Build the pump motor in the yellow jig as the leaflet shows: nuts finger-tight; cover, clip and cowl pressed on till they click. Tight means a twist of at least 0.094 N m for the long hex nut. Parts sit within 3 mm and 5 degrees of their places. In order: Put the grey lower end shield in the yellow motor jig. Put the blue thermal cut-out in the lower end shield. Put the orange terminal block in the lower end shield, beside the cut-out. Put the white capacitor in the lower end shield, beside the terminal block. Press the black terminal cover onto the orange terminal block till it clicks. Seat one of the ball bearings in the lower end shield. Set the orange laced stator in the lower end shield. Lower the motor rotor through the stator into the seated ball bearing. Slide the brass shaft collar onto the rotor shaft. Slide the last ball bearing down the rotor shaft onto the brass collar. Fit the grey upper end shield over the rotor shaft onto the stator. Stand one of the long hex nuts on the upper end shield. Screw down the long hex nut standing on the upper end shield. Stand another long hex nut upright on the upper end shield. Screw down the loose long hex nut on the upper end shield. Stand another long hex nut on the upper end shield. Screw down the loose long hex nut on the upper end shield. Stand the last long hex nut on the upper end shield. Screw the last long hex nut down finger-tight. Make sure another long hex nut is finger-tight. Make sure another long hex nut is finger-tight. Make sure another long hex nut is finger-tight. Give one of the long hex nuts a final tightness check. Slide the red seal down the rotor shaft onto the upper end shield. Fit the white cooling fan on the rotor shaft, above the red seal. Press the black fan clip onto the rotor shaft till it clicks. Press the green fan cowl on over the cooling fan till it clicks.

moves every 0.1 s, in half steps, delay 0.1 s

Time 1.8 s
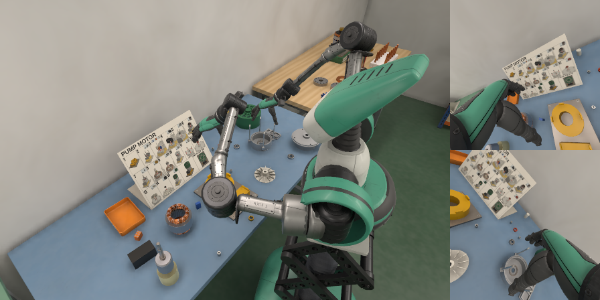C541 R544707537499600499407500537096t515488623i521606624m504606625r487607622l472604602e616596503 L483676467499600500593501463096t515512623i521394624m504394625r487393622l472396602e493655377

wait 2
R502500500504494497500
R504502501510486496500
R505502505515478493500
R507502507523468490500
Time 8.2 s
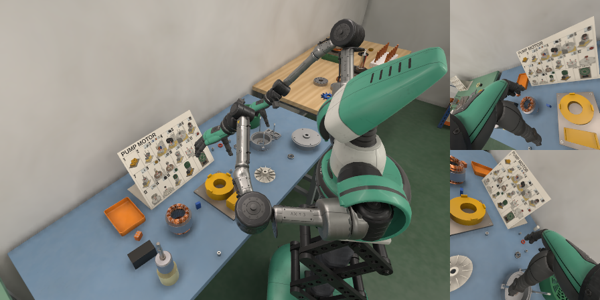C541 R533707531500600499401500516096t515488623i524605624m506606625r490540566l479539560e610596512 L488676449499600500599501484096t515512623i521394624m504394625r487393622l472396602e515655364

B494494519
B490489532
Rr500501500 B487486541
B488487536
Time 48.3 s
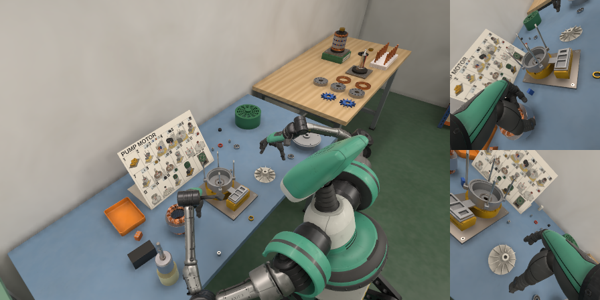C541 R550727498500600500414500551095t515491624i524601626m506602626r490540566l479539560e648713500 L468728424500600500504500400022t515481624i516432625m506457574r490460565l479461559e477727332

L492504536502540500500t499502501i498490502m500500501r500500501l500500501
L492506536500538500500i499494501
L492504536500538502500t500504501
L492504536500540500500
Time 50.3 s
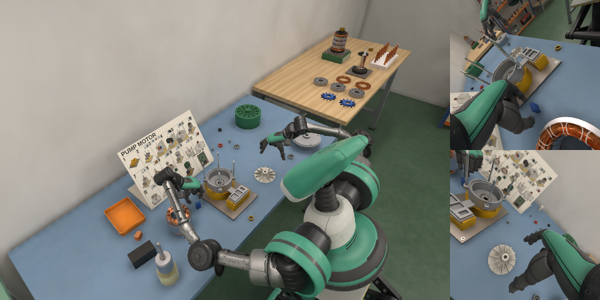C541 R550727498500600500414500551095t515491624i524601626m506602626r490540566l479539560e648713500 L461746450500600499416499445021t515478625i515428625m506457574r490460566l479461560e478726373

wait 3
L500498502
hold
hold
L502498500
hold
L502500500
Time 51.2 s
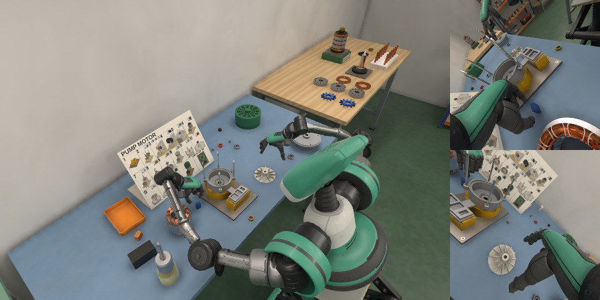C541 R550727498500600500414500551095t515491624i524601626m506602626r490540566l479539560e648713500 L461746450500600499416499445021t515478625i515428625m506457574r490460566l479461560e478726374

L506512501
L512524502502502500500
L512532502
L508532501
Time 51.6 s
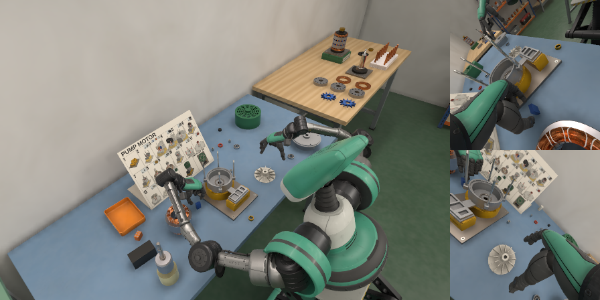C541 R550727498500600500414500551095t515491624i524601626m506602626r490540566l479539560e648713500 L462749451500600500416500446021t515478625i515428625m506457574r490460566l479461560e478727373

L504530501
L502528500e499508492
L502516500
hold
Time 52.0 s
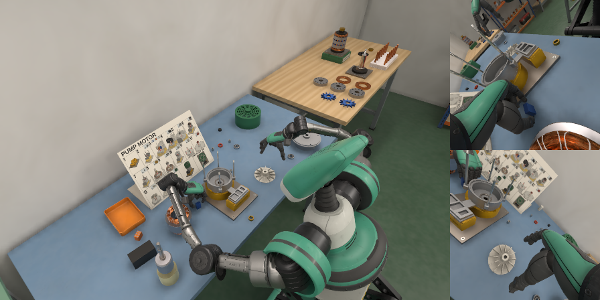C541 R550727498500600500414500551095t515491624i524601626m506602626r490540566l479539560e648713500 L463755451500600500416500446021t515478625i515428625m506457574r490460566l479461560e478731372

hold
hold
hold
L498502500500502500500t500494500i500505500
L498502502
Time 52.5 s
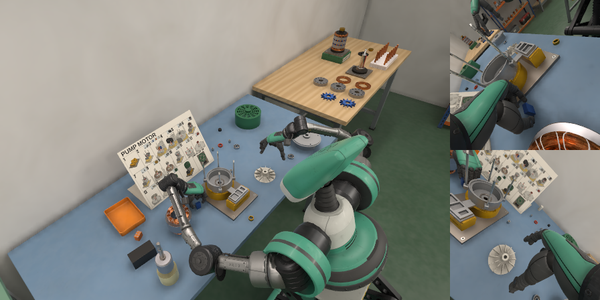C541 R550727498500600500414500551095t515491624i524601626m506602626r490540566l479539560e648713500 L463755451500600500416500446021t515478625i515428625m506457574r490460566l479461560e478731371

L498500502500502500500t500494500i500505500
Lt500495500i500505500
Lt500495500i500505500
Lt500496500i500505500
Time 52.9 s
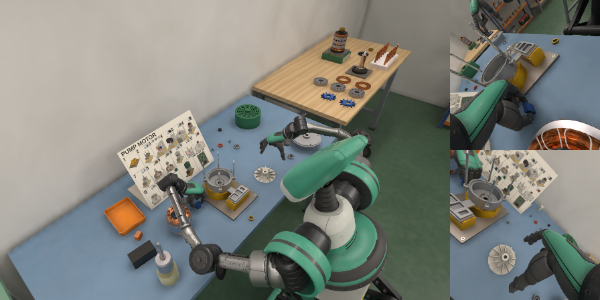C541 R550727498500600500414500551095t515491624i524601626m506602626r490540566l479539560e648713500 L463756451500600500415500447010t515471625i515434626m506457574r490460566l479461560e478730372

Lt500499500i500502500
Lt500494498i501507498m500500499r500500499l500500499
Lt501489496i502512496m500500497r500500497l500500497
Lt501485495i502515495l501500497
Li502513496m500500497r500500497
